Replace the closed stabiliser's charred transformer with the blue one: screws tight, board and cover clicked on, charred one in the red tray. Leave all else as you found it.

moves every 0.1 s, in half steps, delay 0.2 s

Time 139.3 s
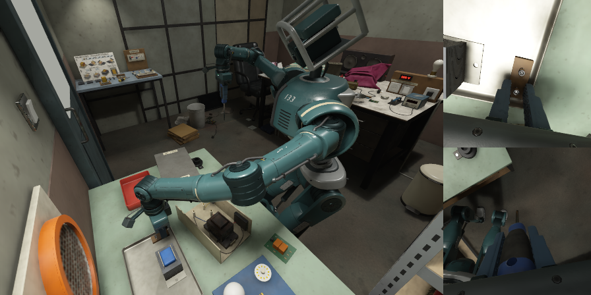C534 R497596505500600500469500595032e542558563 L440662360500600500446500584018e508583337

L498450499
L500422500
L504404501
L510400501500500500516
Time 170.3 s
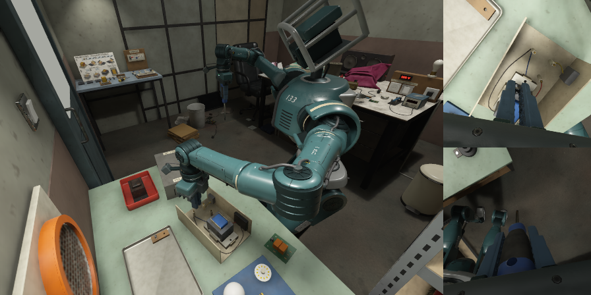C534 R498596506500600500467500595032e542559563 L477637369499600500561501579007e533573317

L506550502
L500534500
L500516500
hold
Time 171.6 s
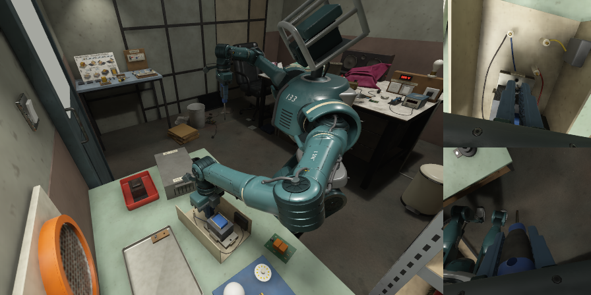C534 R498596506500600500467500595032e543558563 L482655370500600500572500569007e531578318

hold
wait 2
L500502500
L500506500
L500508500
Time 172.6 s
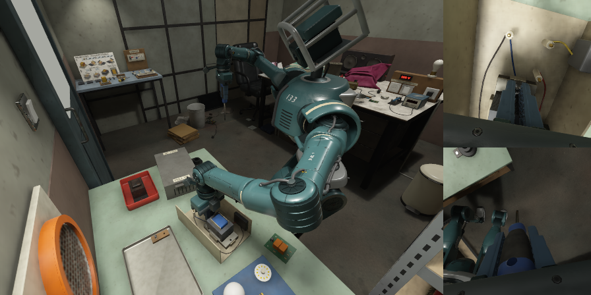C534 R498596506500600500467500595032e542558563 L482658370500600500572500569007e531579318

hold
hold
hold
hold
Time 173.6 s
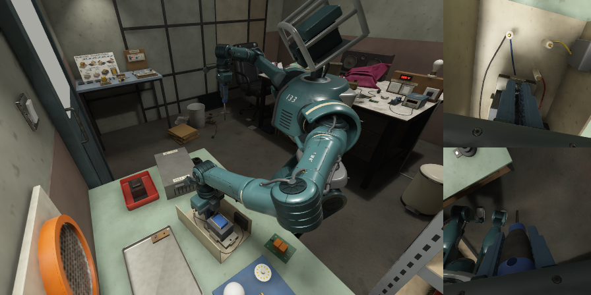C534 R498596506500600500467500595032e542558563 L482657370500600500572500569007e531579318

L501500498
L502500499
L502502499
L502504499
L501508498
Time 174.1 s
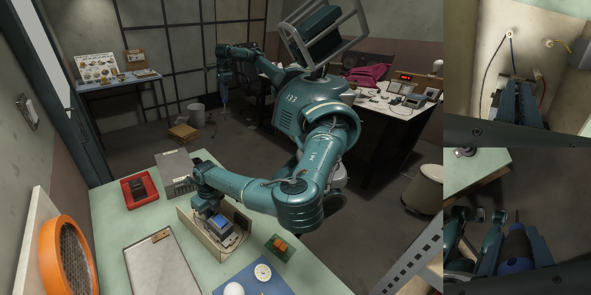C534 R498596506500600500467500595032e542558563 L482657370500600500572500569007e531579318

L500508500
L500508500
L500508500
L500508500
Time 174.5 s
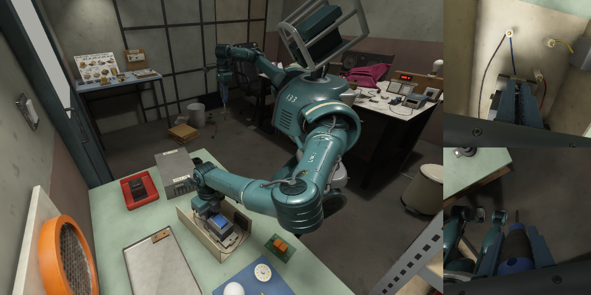C534 R498596506500600500467500595032e542558563 L482658370500600500572500569007e531579318

L500508500
L500508500
hold
L500500500
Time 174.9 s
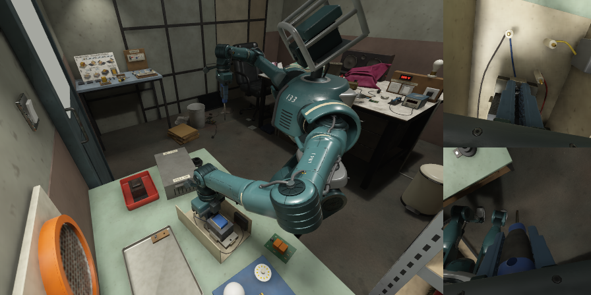C534 R498596506500600500467500595032e542558563 L482660370500600500572500569007e531580318

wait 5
L500500500500500500511
hold
hold
hold
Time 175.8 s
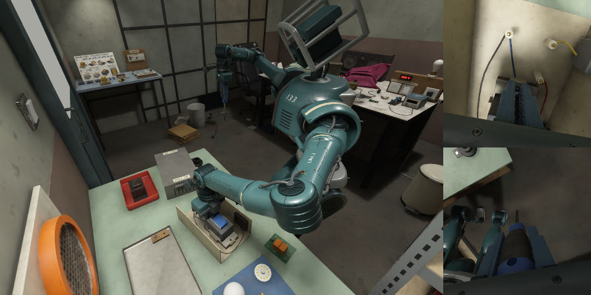C534 R498596506500600500467500595032e542558563 L482660370500600500572500569013e531580318

L501496498
L500484500
L500466500
L500438500
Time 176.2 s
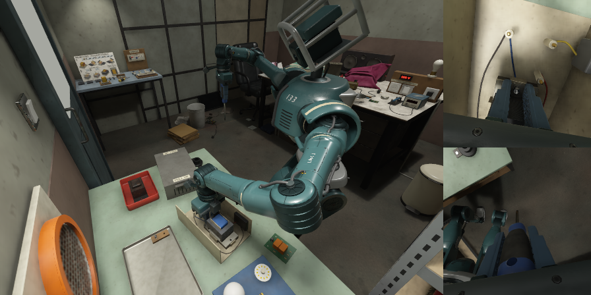C534 R498596506500600500467500595032e542558563 L482659370500600500572500569018e531580318

L496416499500498500500
L488408497500492500500
L471418492500478500500
L435452481500448500500
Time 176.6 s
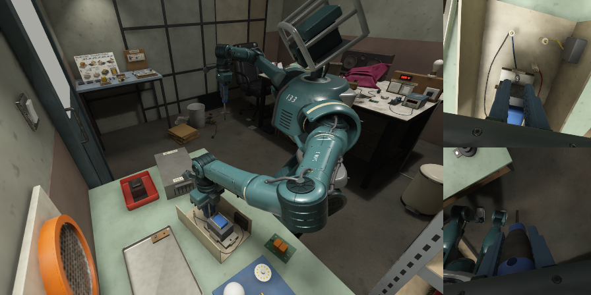C534 R498596506500600500467500595032e542558563 L481645370500600500572500570018e534575317

L406486471498420499500e455488532
L391500467498408499500e443488543
L389500467500408500500
L389500467499408502500
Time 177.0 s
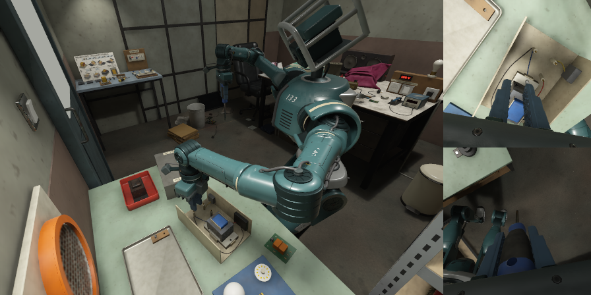C534 R498596506500600500467500595032e542558563 L466636365500600500534500594018e525572323

L393506468498410501500
L402516470498418501500
L422528475498432501500
L454546486498462501500
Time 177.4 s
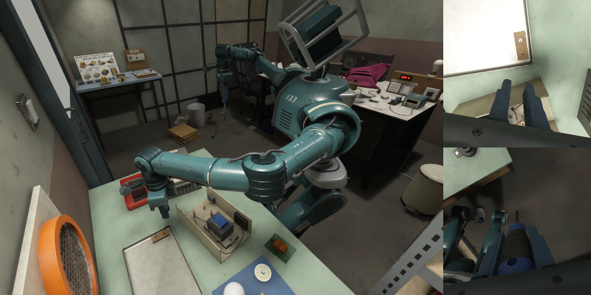C534 R498596506500600500467500595032e542558563 L443636359501600500468500595018e512574337

L483554494
L497544497
L501528498499500502500
L500512500
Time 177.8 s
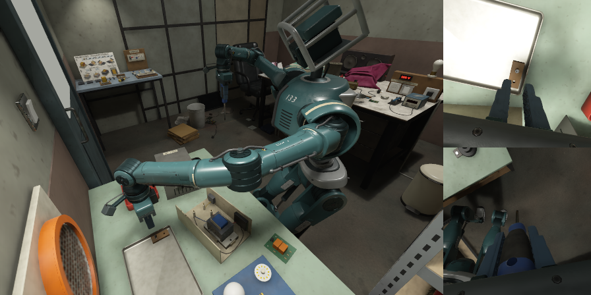C534 R498596506500600500467500595032e542558563 L434645356501600500446500584018e507580343

L500504500
hold
hold
L500518500
L499536502499502502500
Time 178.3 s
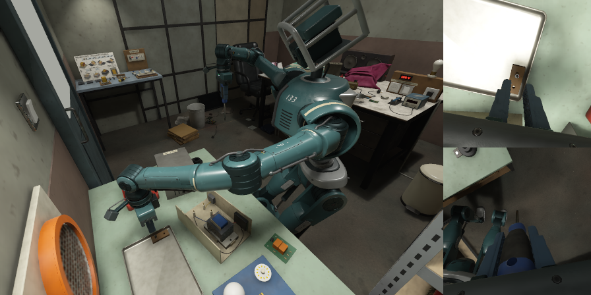C534 R498596506500600500467500595032e542558563 L434648356500600500446500584018e507580343

L499552502
L500556500
L502544501
L502526501
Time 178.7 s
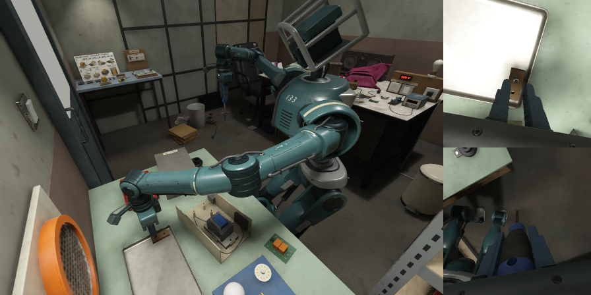C534 R498596506500600500467500595032e542558563 L434656356500600500447500585018e507585344

L500512500
hold
hold
L500502500500500500482
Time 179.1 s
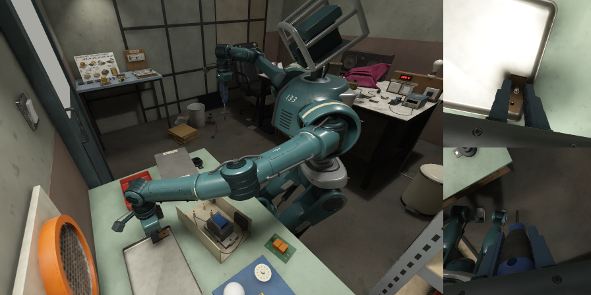C534 R498596506500600500467500595032e542558563 L434661357500600500447500585018e506587345

hold
hold
hold
hold
hold
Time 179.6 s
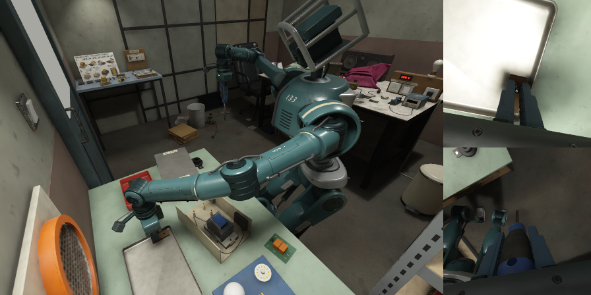C534 R498596506500600500467500595032e542558563 L434662357500600500447500585007e506587345

L498494499
L498486499
L500474500
L500460500
L500434500
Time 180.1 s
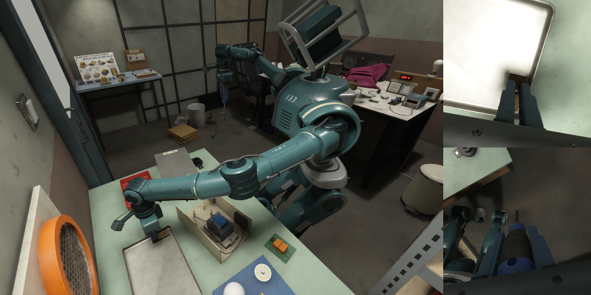C534 R498596506500600500467500595032e542558563 L434659357499600500447500585007e507586344

L500414500
L500416500
L500434500
L500456500
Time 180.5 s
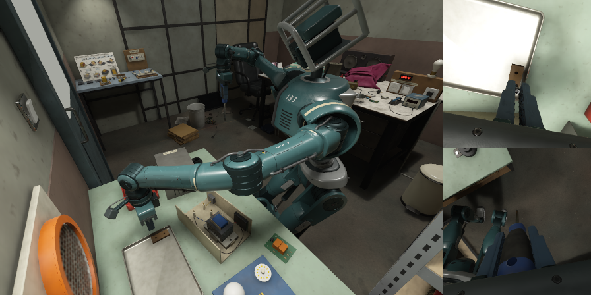C534 R498596506500600500467500595032e542558563 L434642356499600500447500585007e508578342

L500474500e499480502
L500488500
hold
hold
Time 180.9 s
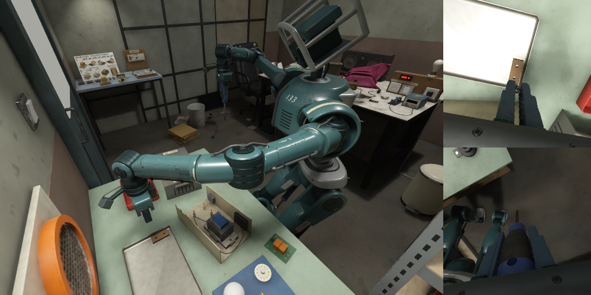C534 R498596506500600500467500595032e542558563 L434636356499600500447500585007e508574342

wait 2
B500499502
B500498508
B500495517
L500500500 B501492526
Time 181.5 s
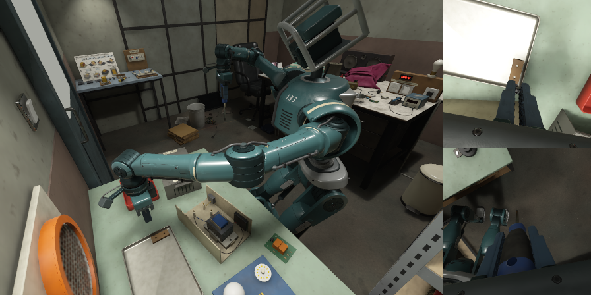C534 R497596505500600500467500594032e541558563 L435636355500600500446500584007e509574341

B501489535
B501487543
B501485550
B502483557
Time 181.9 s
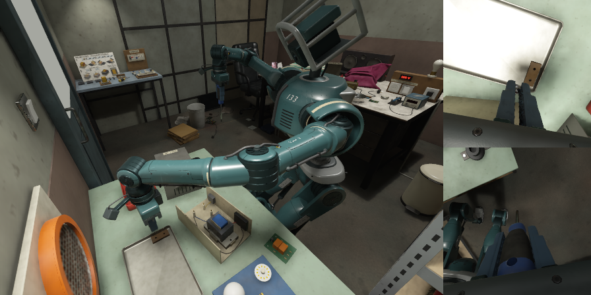C534 R491596500500600500457500590032e529558562 L444636345500600500438500578007e519574338

B502481563
B502479569
B502477573
B503476578
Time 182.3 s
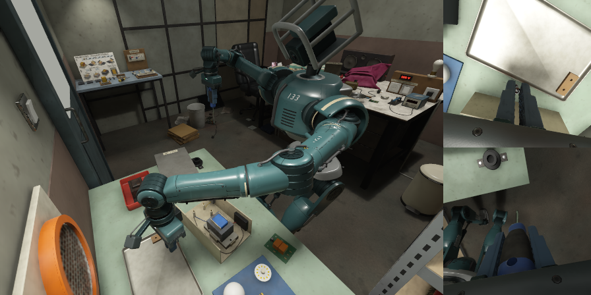C534 R481596489500600500441500581032e506558557 L463636328500600500424500565007e538574335

B503476580
B503476581
B503476581
B503475582
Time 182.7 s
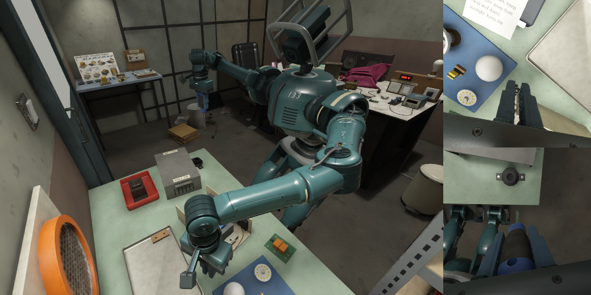C534 R471596472500600500424500565032e479558545 L492636312500600500411500545007e563574337

B503475581
B503476578
B503478575
B503479570
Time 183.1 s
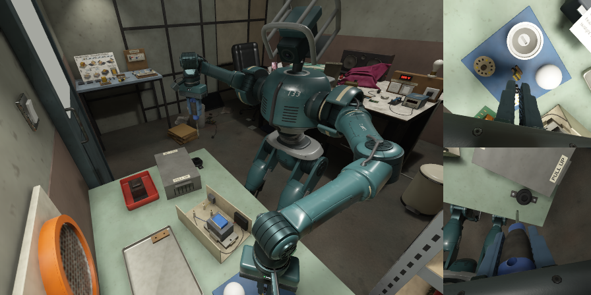C534 R465596454500600500410500544032e455558526 L525636303500600499403500522007e588574345

B502481564
B501482560
B501484553
B501486545
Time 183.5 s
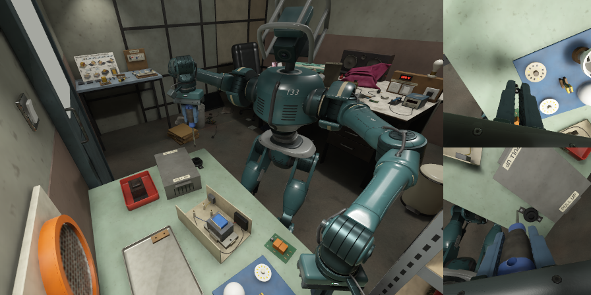C534 R464596437500600500403500525032e440558506 L552636302500600499400500503007e606574355

B501489537
B501491529
B501494520
B500497511
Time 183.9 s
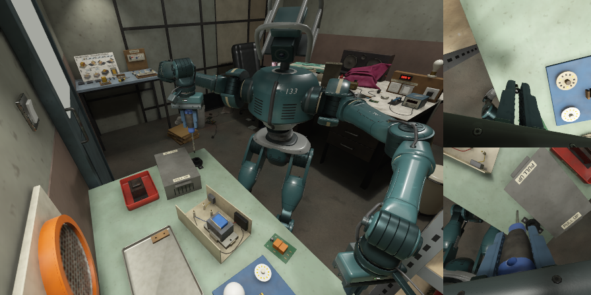C534 R464596428500600500401500514032e433558494 L569636303500600499400500491007e615574363

hold
hold
hold
hold
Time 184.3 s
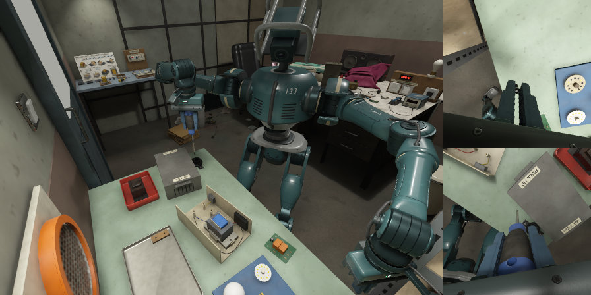C534 R465596426500600500401500512032e432558491 L571636304500600499401500489007e617574364

L485500511500496500500
L467500522500492500500
L438500540500484500500
L414500554500478500500
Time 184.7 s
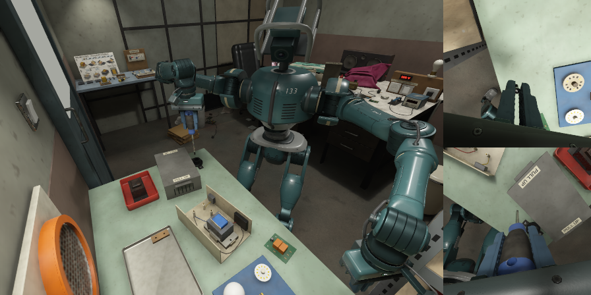C534 R465596426500600500401500512032e432558491 L568636306500600499401500486007e616574364

L398498564500474500500
L396498568500472500500
L393500571500472500500
L393500569499472502500
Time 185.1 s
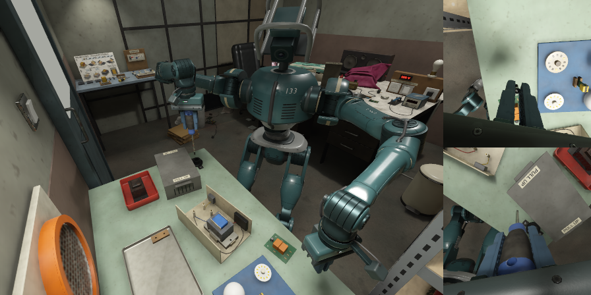C534 R465596426500600500401500512032e432558491 L548636320500600500405500468007e608572364

L393500569499472502500
L393500569500470500500
L393500569500470500500e412492519
L396502568499472502500
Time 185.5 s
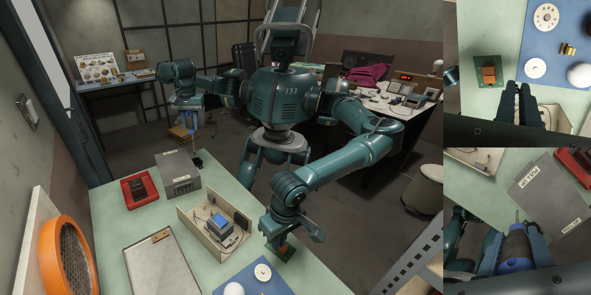C534 R465596426500600500401500512032e432558491 L524636335501600500414500448007e593572365

L400508565499472502500
L415520556502476501500
L443540537500486500500
L476558514
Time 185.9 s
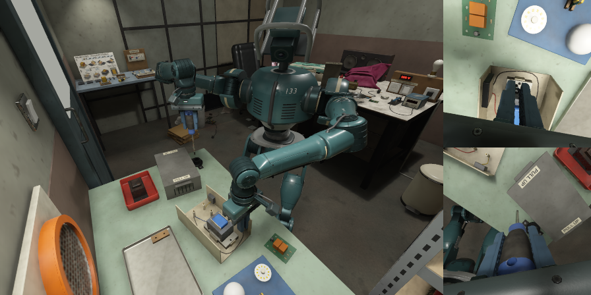C534 R465596426500600500401500512032e432558491 L503638349500600500426501432007e574573371

L495552503
L500534500
L500516500
hold
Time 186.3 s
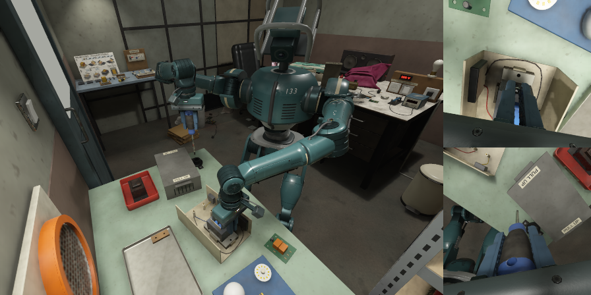C534 R465596426500600500401500512032e432558491 L500648351500600500428500431007e571579373

hold
hold
L499510498
L497522495
L499528498
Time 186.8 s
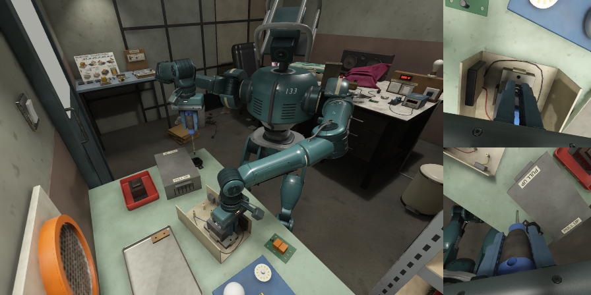C534 R465596426500600500401500512032e432558491 L500649351500600500428500431007e570579373

L500528500
L500524500
L498518499
L500510500
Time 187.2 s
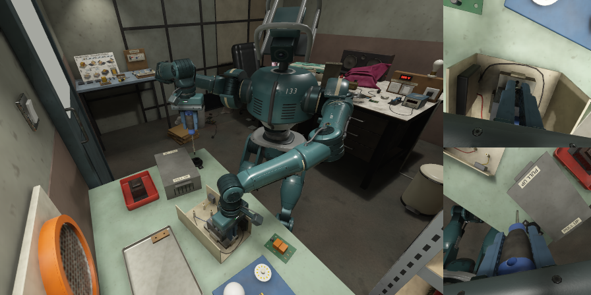C534 R465596426500600500401500512032e432558491 L500655351500600500428500431007e569583374

hold
hold
hold
hold
hold
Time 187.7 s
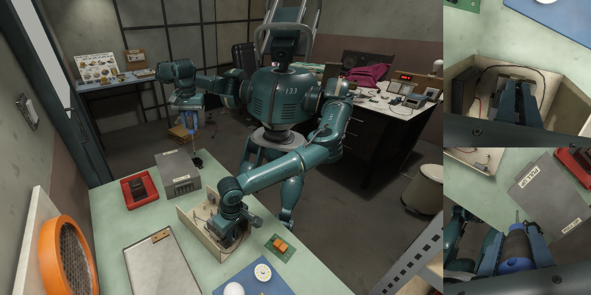C534 R465596426500600500401500512032e432558491 L500657351500600500428500431007e569584374

L498502499
L498504499
L499508502
L500508500
L500508500
L500508500
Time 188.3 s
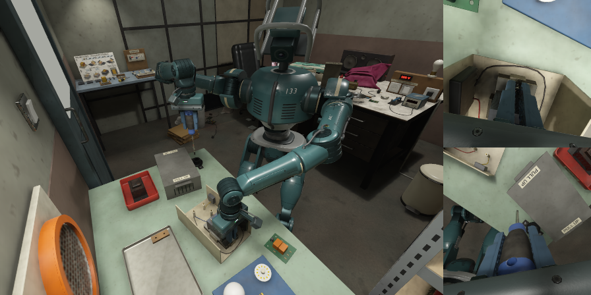C534 R465596426500600500401500512032e432558491 L499658351500600500428500431007e568585374

L500508500
L500508500
L500506500
L500504500502500501500
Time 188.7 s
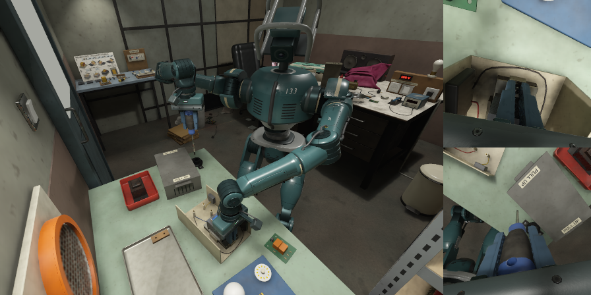C534 R465596426500600500401500512032e432558491 L499660351500600500428500431007e568586375

L500500500500500500500
hold
hold
hold
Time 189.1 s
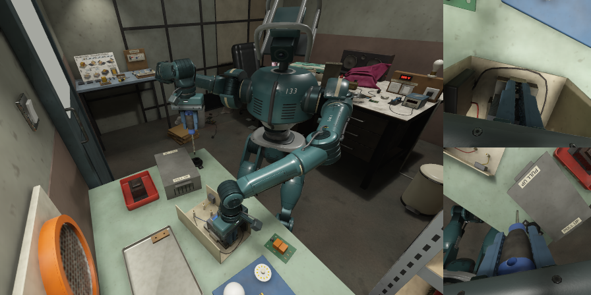C534 R465596426500600500401500512032e432558491 L499660351500600500428500431007e568586375

hold
hold
L500500500500500500510
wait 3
L500494500
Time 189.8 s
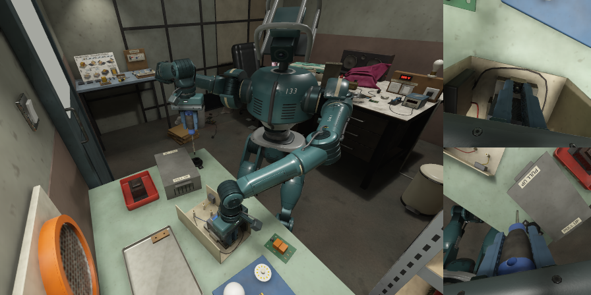C534 R465596426500600500401500512032e432558491 L499660351500600500428500431017e568586375

L500482500
L500462500
L500432500
L504410501
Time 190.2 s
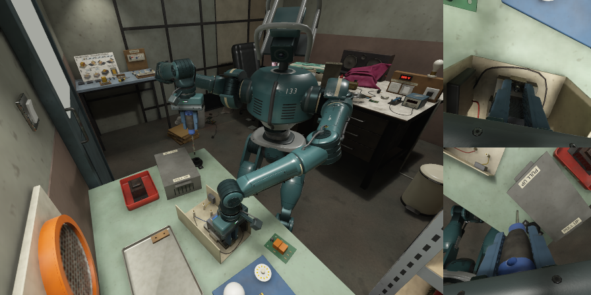C534 R465596426500600500401500512032e432558491 L499657351500600500428500431017e569583374

L516404502
R508502484500502500500 L539418508502500501500
R525508444500510500500 L576448518
R540512409500514500500 L604474523
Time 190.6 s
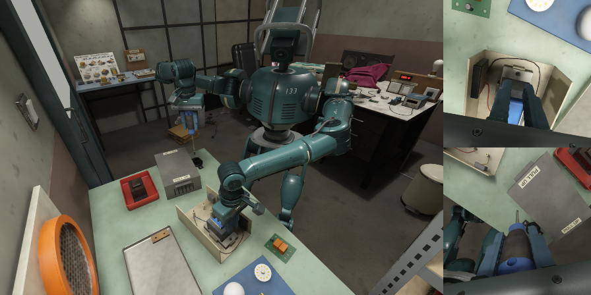C534 R465596426500600500401500512032e432558490 L502638351500600500428500431017e576572371

R548514397500516500500 L615486526
R548514397500518500500e537480398 L617488528
R548514397498518499500e545482400 L619486529
R548514395498518499500e550492403 L617486528
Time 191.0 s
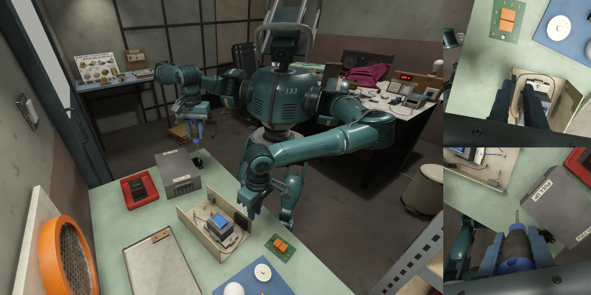C534 R473599407500600501403500523032e438554469 L524632356499600500428500431017e602565365

R546516394498518499500e558498405 L617486528
R546516396498516501500 L615486528
R545514398498516501500 L613486527
R546514396500518500500 L607488526
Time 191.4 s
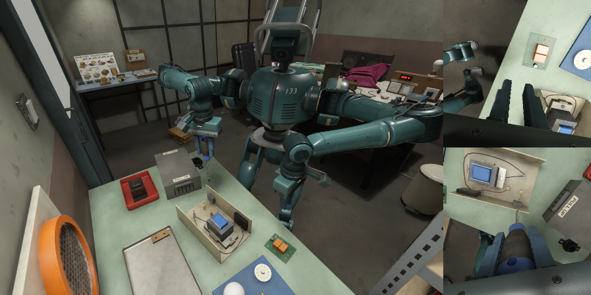C534 R483602384500600501406500535032e450553448 L549629362499600500428499431017e627563368

R546514396500518500500 L590492521502500501500
R545520400498516499500 L570494516
R540530409498514499500 L547496510e543500526
R529546429498512499500 L527496507e523500514
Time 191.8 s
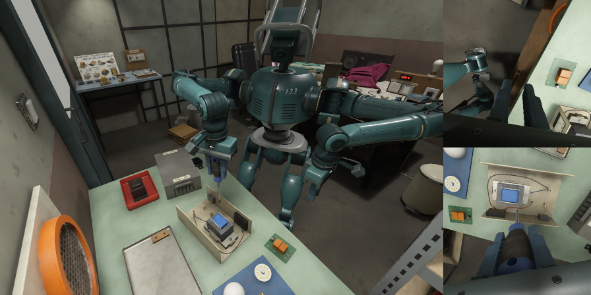C534 R493605362500600501412499547032e470557430 L570626367499600500428499431017e647566376

R514562460 Le507502504
R504564485498502501500 L502502501
R499550496
R498530499 L500500500
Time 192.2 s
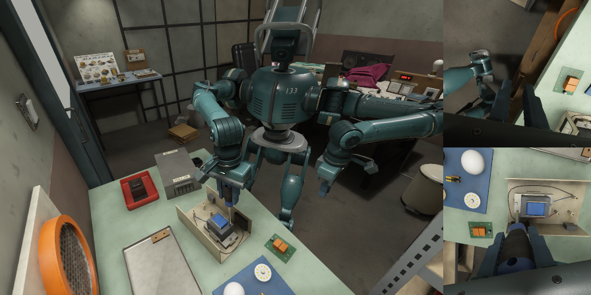C534 R499616350500600500415500553032e481565423 L575626368499600500428500431017e651566378

hold
hold
R500498500
hold
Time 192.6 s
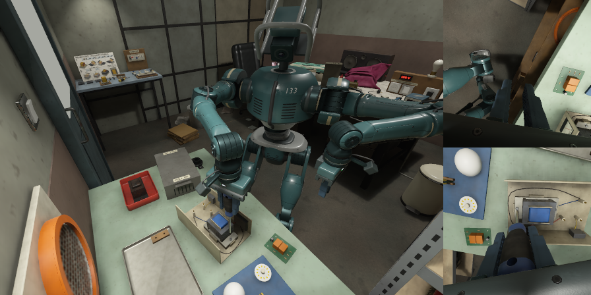C534 R498622350500600500415500553032e480567423 L575626368499600500428500431017e650566377

R500504500
R501516502
R503526503
R501524502501500498500
R500522500
